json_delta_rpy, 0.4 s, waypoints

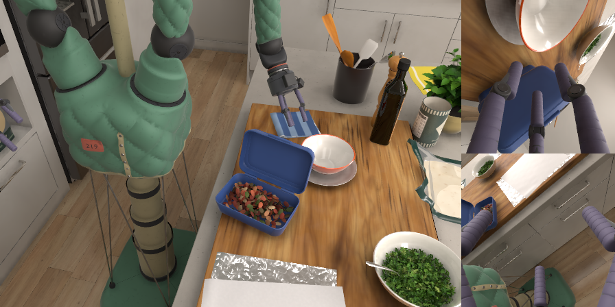R 456 -43 375, 29 83 -47, 96 -27 11, 102. L -9 532 195, 54 45 -71, -20 89 42, 43. Camera 985 541 905, -74 -15 -65, -21 98 1

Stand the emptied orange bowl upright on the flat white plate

{"right": {"position": {"x": 0.1, "y": -0.1, "z": 0.3}, "rotation": {"roll": 0.0, "pitch": -0.1, "yaw": 0.0}}, "left": {"position": {"x": -8.9, "y": -8.1, "z": 24.6}, "rotation": {"roll": -0.1, "pitch": -0.3, "yaw": -0.2}}}
